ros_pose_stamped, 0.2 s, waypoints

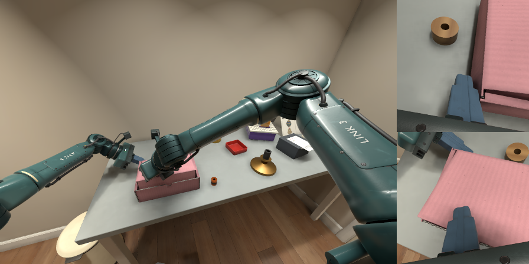R 472 47 119, 52 32 -79, 51 -86 -1, 0. L 609 104 40, 0 -74 -67, -100 0 -1, 0. Base. Head -14 31. Camera 116 -22 479, 83 -21 -52, -25 -97 0
right_pose: {position: {x: 0.4719, y: 0.0466, z: 0.1187}, orientation: {x: -0.913, y: -0.250, z: -0.309, w: 0.093}}
right_gripper: {position: 0.0000}
left_pose: {position: {x: 0.6094, y: 0.1035, z: 0.0403}, orientation: {x: 0.644, y: -0.648, z: 0.290, w: 0.285}}
left_gripper: {position: 0.0000}
base: {forward: 0.0000, left: 0.0000, turn_left: 0.000}
head: {pan: -0.248, tilt: 0.545}

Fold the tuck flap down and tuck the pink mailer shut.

right_pose: {position: {x: 0.4677, y: 0.0445, z: 0.1027}, orientation: {x: -0.913, y: -0.250, z: -0.309, w: 0.092}}
left_pose: {position: {x: 0.6099, y: 0.1039, z: 0.0415}, orientation: {x: 0.647, y: -0.643, z: 0.290, w: 0.289}}
